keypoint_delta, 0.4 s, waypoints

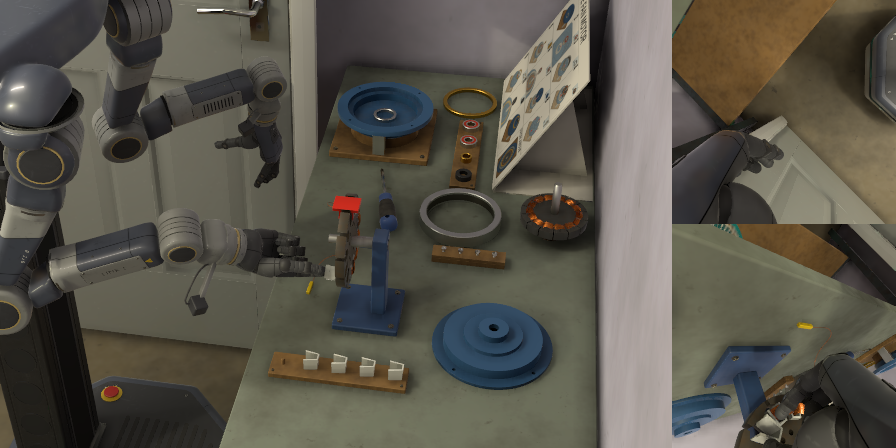R -33 1171 1388, 99 6 -14, 6 70 71, 11, tips 15 28 124, 16 62 125, 7 45 63, -10 43 56, -22 42 51. L -204 1340 1937, -67 68 31, -68 -73 12, 96, tips 15 12 123, 21 -106 124, 4 -106 125, -12 -107 122, -28 -104 102. Base. Camera 2082, 0 61 79, 100 0 0

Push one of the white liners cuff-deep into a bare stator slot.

R496506493502486508502493514t500499500i499503500m500498506r500498505l500498504 L500500500500500500500500500 B500500500
